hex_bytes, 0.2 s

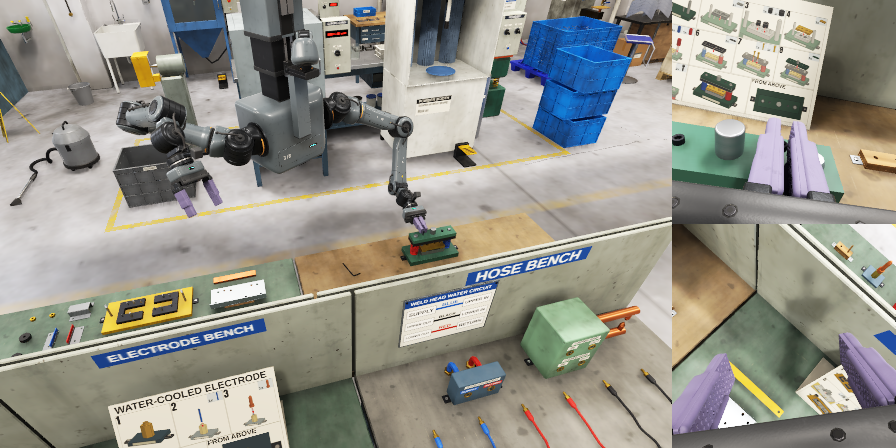R -387 628 885, 40 81 -43, -41 -26 -87, 94. L 345 1075 1304, 25 12 -96, -97 0 -25, 9. Base. Camera 2072, -2 62 78, 100 3 0

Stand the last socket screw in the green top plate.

8008008008008008000007B67FE809800800800FF5800800800
